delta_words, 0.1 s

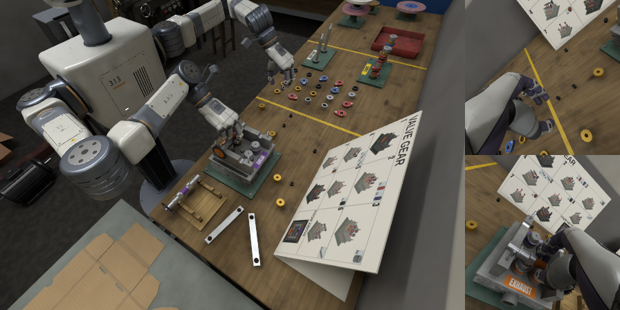R -34 530 465, 12 99 -9, 81 -15 -56, 12, tips 15 34 124, 24 61 126, 7 61 126, -10 42 56, -22 41 51. L 141 520 712, 0 100 0, -80 0 60, 33, tips 15 -23 125, 24 -71 126, 6 -70 125, -10 -40 66, -22 -39 60. Camera 657, -5 80 60, 100 6 0

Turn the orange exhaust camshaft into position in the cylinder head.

R right 0 tipaway 4 tipleft 6 close 12t502513496i499493498m499492497r500500500l501499500 L right 0 open 1t500500500i500500500m500500500r500500500l501500499
